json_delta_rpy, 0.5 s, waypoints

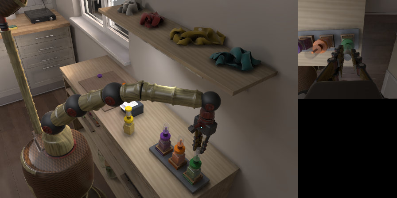R 510 -615 242, 0 1 -100, -1 -100 -1, 20. Base. Camera -174 -1080 1112, 50 63 -60, 79 -61 2

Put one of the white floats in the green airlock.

{"arm": {"position": {"x": -0.7, "y": 0.5, "z": -2.4}, "rotation": {"roll": -0.1, "pitch": 0.0, "yaw": 0.4}, "grip": 0.24}, "base": {"forward": 0.5, "left": -0.3, "turn_left": 0.0}}
